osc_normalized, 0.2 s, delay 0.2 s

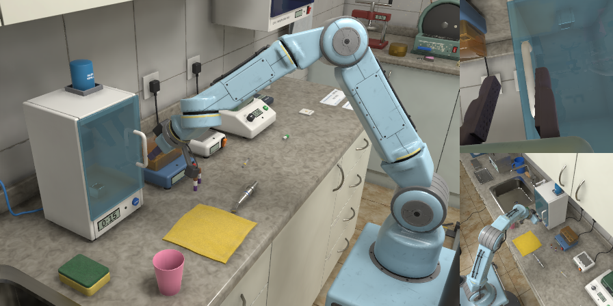R 638 240 203, 69 2 -73, -3 100 0, 38. Base. Camera -1 979 724, 44 -76 -47, -86 -51 3

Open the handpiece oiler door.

[0.002, 0.002, -0.002, 0.000, 0.000, 0.000, -0.06, 0.000, 0.000, 0.000]
